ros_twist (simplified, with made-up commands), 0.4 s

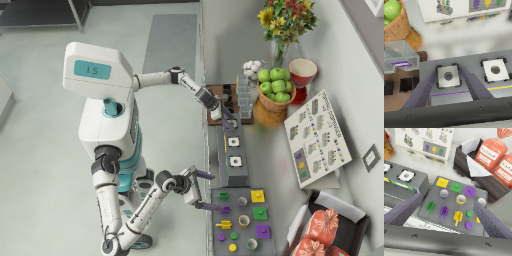R 496 -329 1145, 71 14 -69, 20 -98 0, 128. L 610 112 1044, 57 0 -82, -1 -100 0, 70. Base. Camera 434 -870 2283, -2 61 -79, 100 -2 -4

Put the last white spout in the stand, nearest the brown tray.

right_twist: {linear: {x: 0.000, y: 0.000, z: 0.000}, angular: {x: 0.00, y: 0.00, z: 0.00}}
right_gripper: {position: 0.128}
left_twist: {linear: {x: -0.009, y: 0.017, z: 0.055}, angular: {x: 0.00, y: 0.00, z: 0.00}}
left_gripper: {position: 0.070}
cmd_vel: {linear: {x: 0.000, y: 0.000}, angular: {z: 0.000}}
